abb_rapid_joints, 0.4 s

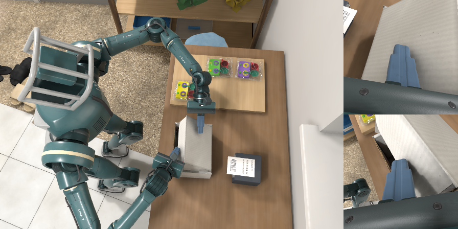R joints 50 63 -40 121 -79 59 -22, 436 -138 181, 29 76 -58, 94 -35 0, 0. L joints 95 28 -95 82 -44 46 -53, 529 -47 183, 1 -83 -56, -100 -2 0, 0. Torso joints 294. Base. Camera 471 -474 1319, -5 40 -92, 100 5 -3
T_ROB_R: MoveAbsJ [50.0,62.7,-40.0,121.3,-79.4,58.7,-22.3], vmax, fine, tool0;
T_ROB_R: g_MoveTo 0.0;
T_ROB_L: MoveAbsJ [94.6,27.6,-94.9,81.6,-43.9,46.1,-53.3], vmax, fine, tool0;
T_ROB_L: g_MoveTo 0.0;
Set_torso [294.2];
Set_base [0.0,0.0,0.0];

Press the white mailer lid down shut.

T_ROB_R: MoveAbsJ [46.5,62.5,-41.5,121.8,-81.9,55.4,-23.8], vmax, fine, tool0;
T_ROB_L: MoveAbsJ [93.9,29.1,-96.3,85.6,-44.6,43.5,-52.7], vmax, fine, tool0;
Set_base [-0.2,-0.1,0.0];
